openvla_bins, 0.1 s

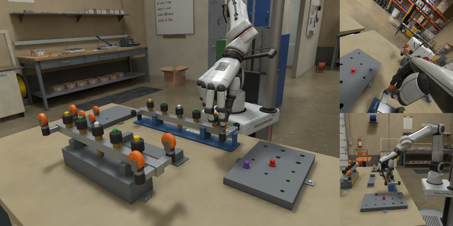R 166 20 765, 0 95 30, -68 23 -70, 10, tips 21 48 177, 34 78 179, 8 80 177, -14 61 80, -31 59 72. Base. Camera 402, -5 -94 -33

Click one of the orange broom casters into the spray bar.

127 130 128 133 129 124 0 128 129 128 128 128 128 128 128 128 128 128 128 128 128 128 128 128 128
